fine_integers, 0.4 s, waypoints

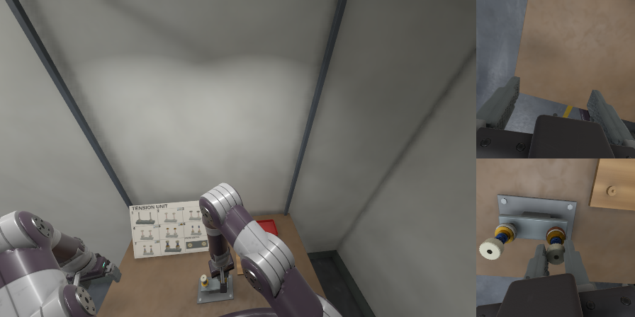R 332 -19 145, 0 0 -100, 15 -99 0, 25. L 381 429 237, 0 0 -100, 0 -100 0, 94. Base. Camera 32 -17 963, 81 -19 -56, -23 -97 0
33172,-1859,14465,31313,2334,76,2454,38091,42948,23683,31391,1,-47,9400,0,0,0

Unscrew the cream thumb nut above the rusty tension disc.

32831,-1832,14419,27558,15086,-32,1630,37962,42900,23758,31406,0,-17,9400,46,25,-3
